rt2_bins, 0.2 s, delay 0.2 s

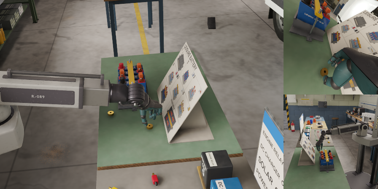R 643 -142 47, 0 0 -100, 87 50 0, 40, tips 15 20 122, 24 75 123, 6 75 123, -8 32 78, -18 32 70. Base. Camera 81 -1217 949, 38 76 -54, 88 -47 -5

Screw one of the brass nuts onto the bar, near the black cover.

0 127 128 118 128 128 128 173 128 131 128 128 126 128 128 126 128 128 128 128 128 128 128 128 128 128
